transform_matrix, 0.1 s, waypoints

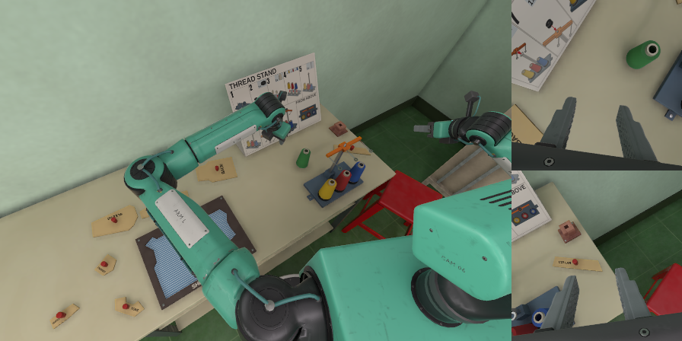R 543 -399 307, 70 1 -71, 1 -100 0, 41. L 631 97 221, 26 -25 -93, -70 -72 0, 45. Base. Camera 51 298 913, 54 -13 -83, -16 -99 5
right matrix: 0.714 0.006 0.700 0.543 0.001 -1.000 0.007 -0.399 0.700 -0.004 -0.714 0.307; gripper: 0.041
left matrix: 0.669 -0.697 0.258 0.631 -0.650 -0.717 -0.252 0.097 0.361 0.001 -0.933 0.221; gripper: 0.045
base: 0.000 0.000 0.000

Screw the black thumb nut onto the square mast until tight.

right matrix: 0.714 0.006 0.700 0.542 0.001 -1.000 0.007 -0.399 0.700 -0.004 -0.714 0.307
left matrix: 0.713 -0.655 0.250 0.640 -0.620 -0.755 -0.212 0.122 0.327 -0.004 -0.945 0.218
